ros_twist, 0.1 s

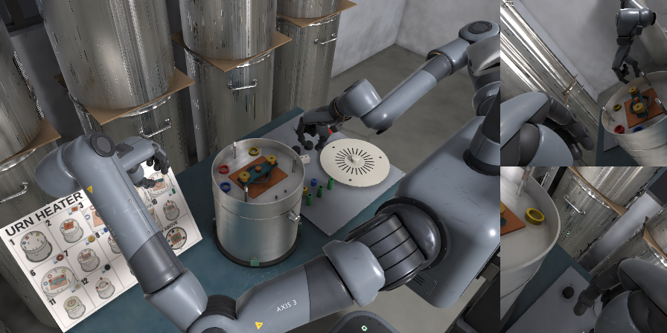R 473 -88 224, 0 0 -100, 99 12 0, 13, tips 17 26 123, 25 66 124, 6 44 75, -13 40 66. L 523 367 373, 10 -33 -94, -26 90 -35, 20, tips 17 -29 123, 25 -65 125, 6 -65 124, -14 -66 121. Base. Camera -51 624 991, 52 -48 -70, -67 -74 0

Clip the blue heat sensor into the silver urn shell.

right_twist: {linear: {x: -0.002, y: -0.097, z: -0.211}, angular: {x: 0.01, y: 0.00, z: -0.19}}
right_gripper: {position: 0.015}
right_thumb: {thumb_x: 0.001, thumb_y: -0.019, thumb_z: 0.006}
right_index: {index_x: 0.006, index_y: 0.017, index_z: 0.005}
right_middle: {middle_x: 0.000, middle_y: 0.000, middle_z: 0.000}
right_ring: {ring_x: 0.000, ring_y: 0.000, ring_z: 0.000}
left_twist: {linear: {x: 0.000, y: 0.000, z: 0.000}, angular: {x: 0.00, y: 0.00, z: 0.00}}
left_gripper: {position: 0.020}
left_thumb: {thumb_x: 0.000, thumb_y: 0.000, thumb_z: 0.000}
left_index: {index_x: 0.000, index_y: 0.000, index_z: 0.000}
left_middle: {middle_x: 0.000, middle_y: 0.000, middle_z: 0.000}
left_ring: {ring_x: 0.000, ring_y: 0.000, ring_z: 0.000}
cmd_vel: {linear: {x: 0.000, y: 0.000}, angular: {z: 0.00}}
